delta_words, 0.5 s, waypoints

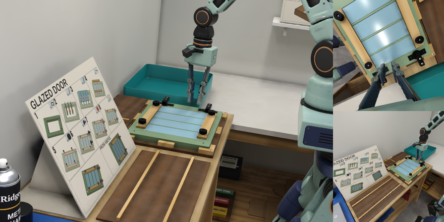R 156 614 1781, -2 100 -3, -91 0 42, 21. Base. Camera 1534, 3 35 93, 100 -9 0

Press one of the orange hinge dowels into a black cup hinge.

R left 145 up 1 near 52 tipnear 5 cw 35 tipleft 4
